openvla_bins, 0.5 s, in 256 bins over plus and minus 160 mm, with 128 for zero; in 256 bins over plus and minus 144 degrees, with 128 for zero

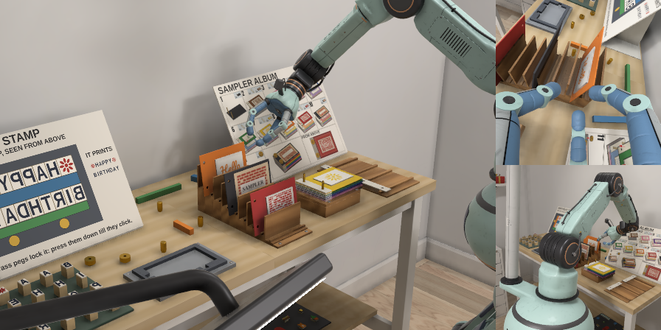R 29 -74 1911, -56 76 -33, -62 -12 78, 36, tips 0 -32 147, 20 12 147, -20 12 147. Base. Camera 821, 1 -93 -38

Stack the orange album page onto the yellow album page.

107 120 130 123 123 133 25 128 138 126 123 125 126 132 126 126 128 128 128
